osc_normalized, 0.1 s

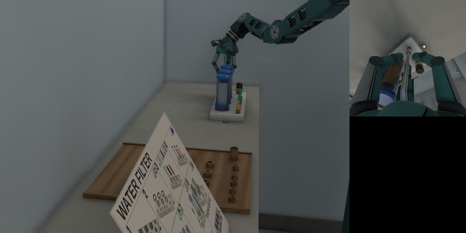R 654 -108 117, 4 7 -100, -56 -82 -8, 25, tips 0 -21 152, 18 10 152, -18 10 152. Base. Camera -617 1395 554, 69 -65 -31, -68 -73 1

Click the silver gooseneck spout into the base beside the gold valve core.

[0.000, -0.001, -0.020, 0.000, 0.000, 0.000, 0.63, 0.000, 0.000, 0.000, 0.000, 0.000, 0.000, 0.000, 0.000, 0.000, 0.000, 0.000, 0.000]
